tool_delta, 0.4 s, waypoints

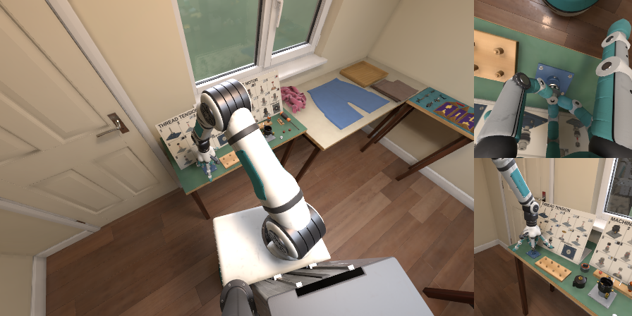R -168 849 515, 1 100 -1, -100 1 9, 14, tips 0 -14 133, 109 -35 133, 9 12 133, -9 13 133, -109 -35 132. Camera 906, 0 84 55, 100 0 0

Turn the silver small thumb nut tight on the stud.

R500500499500500599486t500506496i493502506m496496496r503494495l508502506
